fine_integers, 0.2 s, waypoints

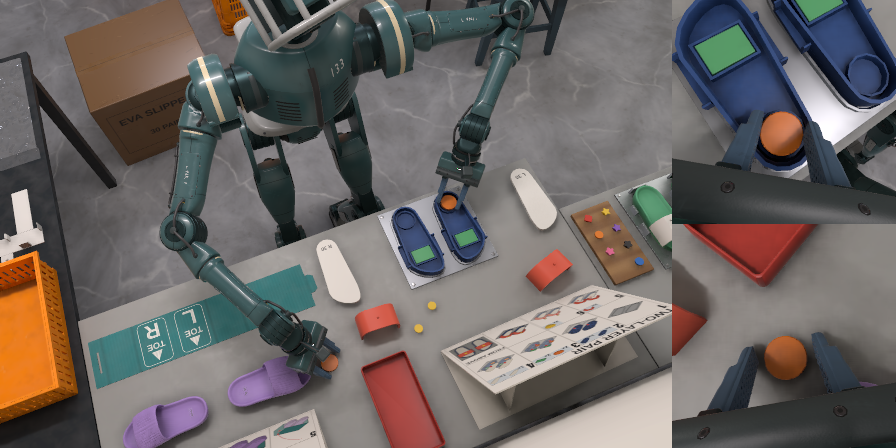R 642 -174 19, 35 41 -85, 77 -64 1, 54. L 373 264 49, 37 -37 -85, -70 -71 1, 41. Base. Camera 929 -213 1364, -42 12 -90, 36 93 -4
64223,-17438,1862,-25481,-11961,-7398,5390,37314,26378,4895,26198,-10726,7433,4073,0,0,0

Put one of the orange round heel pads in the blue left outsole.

64228,-17432,1895,-25482,-11959,-7402,5391,37178,26369,4891,26199,-10727,7431,3705,-9,-11,0
